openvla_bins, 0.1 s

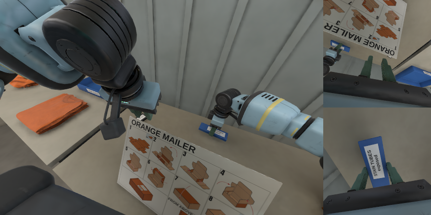R 272 120 575, 1 76 65, -54 55 -63, 49. L -51 20 308, 11 48 87, -96 -19 22, 24. Base. Camera 534, 0 -77 -64

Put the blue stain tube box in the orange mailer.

135 125 108 128 130 130 108 128 128 128 128 128 128 57 128 128 128
